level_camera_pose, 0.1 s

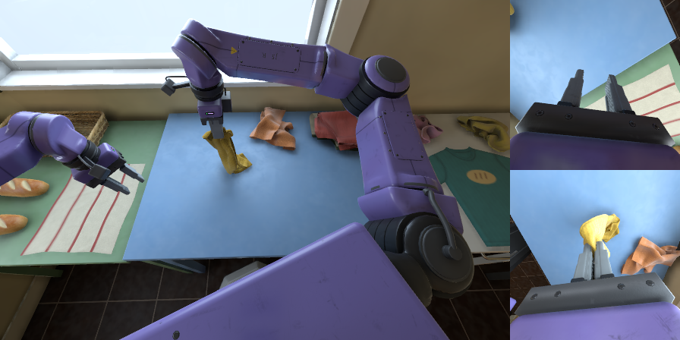R -101 382 368, 0 100 1, -10 -1 100, 8. L -348 471 256, 26 96 1, -70 20 -68, 39. Base. Head -24 57. Camera 1433, 0 84 54, 100 0 0
R475595342500600501490499600008 L413618314526596501430520432039 B500500500 E500500

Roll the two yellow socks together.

R475587344500600500477500597004
